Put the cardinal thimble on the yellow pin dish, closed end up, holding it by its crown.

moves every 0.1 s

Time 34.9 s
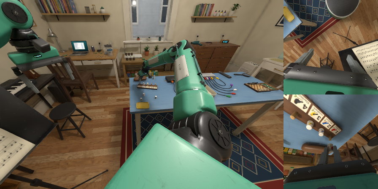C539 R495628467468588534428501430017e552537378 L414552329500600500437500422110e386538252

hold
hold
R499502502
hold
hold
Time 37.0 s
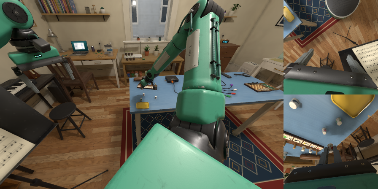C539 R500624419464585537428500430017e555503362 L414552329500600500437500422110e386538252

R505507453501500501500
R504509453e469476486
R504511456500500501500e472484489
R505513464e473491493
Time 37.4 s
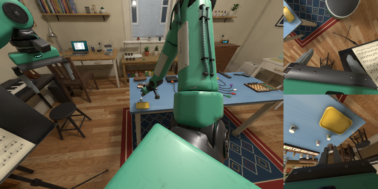C539 R502627399463584539428500431017e542494357 L414552329500600500437500422110e386538252

R504514471500499501500e482496498
R502513481e492500501
R501512488500500500500e496502501
R500508495e498500499
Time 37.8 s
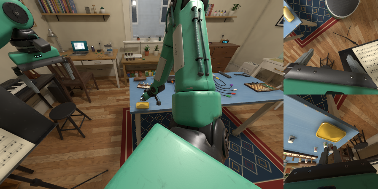C539 R503631391462584539428500430017e537495358 L414552329500600500437500422110e386538252

Re498497498
hold
R500502501
hold
hold
R500502501
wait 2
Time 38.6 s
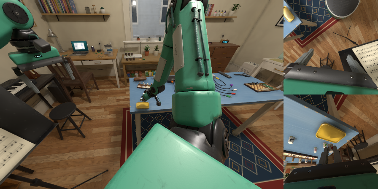C539 R503631391462584539428500430017e537496358 L414552329500600500437500422110e386538252

R498510500
R495518498
R495523499
R497524501501500500500e494517512
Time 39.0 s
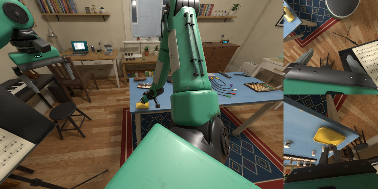C539 R502637390462584539428500430017e533500362 L414552330500600500437500422110e386538252

R499522501e503516511
R500518501e502512508
R500512501
R500508501
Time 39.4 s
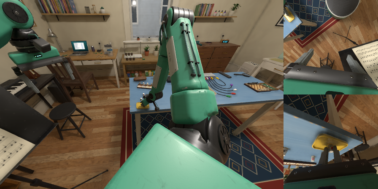C539 R501644390462583540428500430017e534507367 L414552329500600500437500422110e386538252

R500506501499500500497
hold
R500505501
hold
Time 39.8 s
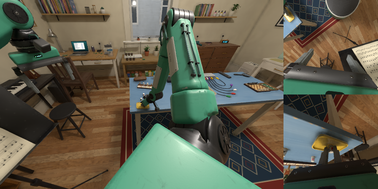C539 R502644390461583540428500430017e534508367 L414552330500600500437500422110e386538253

hold
hold
R500504501500500499523
hold
hold
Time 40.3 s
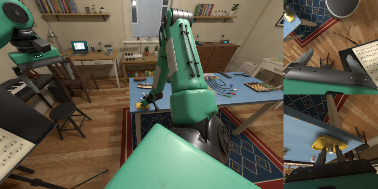C539 R502644390462583540428501430039e533508367 L414552330500600500437500422110e386538252

R500503501499500500500
R500498501
R500491501
R499483501
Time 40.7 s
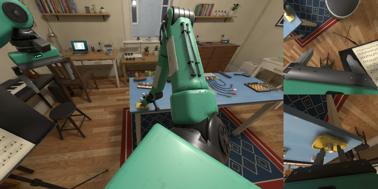C539 R502643389462584539428500430040e534506366 L414552329500600500437500422110e386538252

R500475501
R500469502
R500467502
R499472501
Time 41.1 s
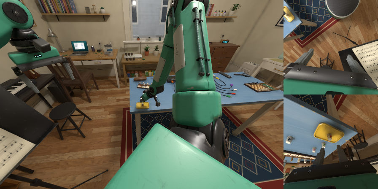C539 R502629390462584540428500430040e538494357 L414552329500600500437500422110e386538252

R499477502
R500486502
hold
hold
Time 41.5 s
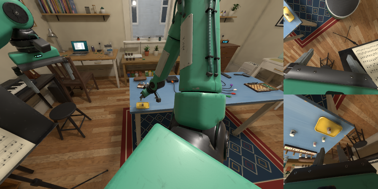C539 R502622390462584540428500430040e541488352 L414552330500600500437500422110e386538253

hold
hold
hold
hold
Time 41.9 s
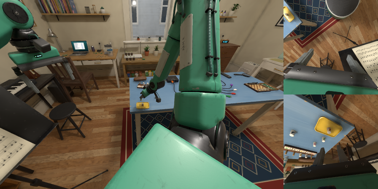C539 R502622390462584539428500430040e541489352 L414552330500600500437500422110e386538252

hold
hold
hold
hold
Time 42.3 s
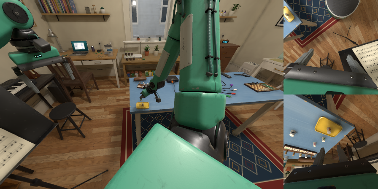C539 R502622390462584539428500430040e541489352 L414552330500600500437500422110e386538252

done
